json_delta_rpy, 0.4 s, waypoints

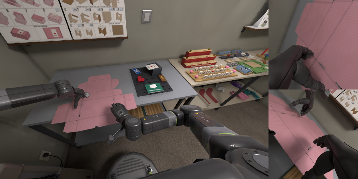R 378 29 849, 36 8 -93, 84 42 36, 96, tips 15 -12 123, 21 106 124, 4 106 125, -13 107 122, -28 104 102. L 537 282 856, -8 32 -94, -96 21 16, 90, tips 15 6 124, 21 -99 126, 4 -99 125, -12 -100 122, -28 -100 105. Base. Head -12 44. Camera 93 -16 1381, 67 -15 -73, -21 -98 1

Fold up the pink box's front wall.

{"right": {"position": {"x": -95.2, "y": 56.8, "z": -3.0}, "rotation": {"roll": 10.8, "pitch": -11.7, "yaw": -1.1}, "thumb": {"thumb_x": -0.1, "thumb_y": 0.2, "thumb_z": 0.1}, "index": {"index_x": -0.1, "index_y": -0.3, "index_z": 0.1}, "middle": {"middle_x": 0.3, "middle_y": 0.3, "middle_z": 0.3}, "ring": {"ring_x": 0.0, "ring_y": -0.1, "ring_z": 0.0}, "little": {"little_x": 0.0, "little_y": -0.1, "little_z": 0.1}}, "left": {"position": {"x": -4.0, "y": -52.7, "z": 0.6}, "rotation": {"roll": -8.1, "pitch": 0.9, "yaw": -26.2}, "grip": 0.93, "thumb": {"thumb_x": 0.2, "thumb_y": -0.1, "thumb_z": -0.2}, "index": {"index_x": 0.0, "index_y": 0.1, "index_z": 0.0}, "middle": {"middle_x": 0.0, "middle_y": 0.4, "middle_z": 0.0}, "ring": {"ring_x": -0.1, "ring_y": -0.5, "ring_z": 0.0}, "little": {"little_x": 0.1, "little_y": -0.3, "little_z": -0.2}}, "base": {"forward": -0.1, "left": 0.0, "turn_left": 0.0}}
